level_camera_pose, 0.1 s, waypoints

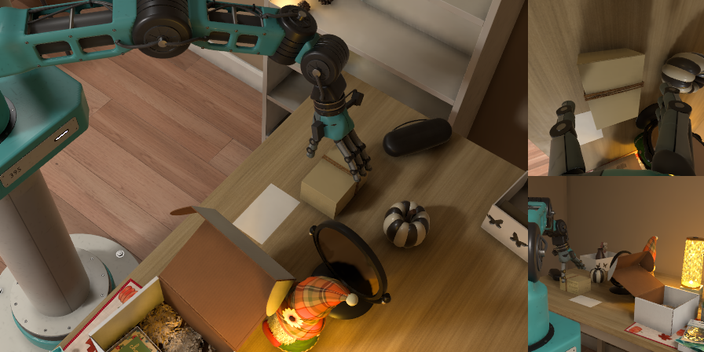R 158 1070 789, 16 94 -30, 75 -31 -58, 106, tips 0 -64 122, 19 62 123, 0 62 123, -19 62 123. Camera 1155, 1 82 57, 100 -1 0
R540768447516594470575469442106t500500500i500500500m500500500r500500500

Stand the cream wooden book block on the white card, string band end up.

R540769447
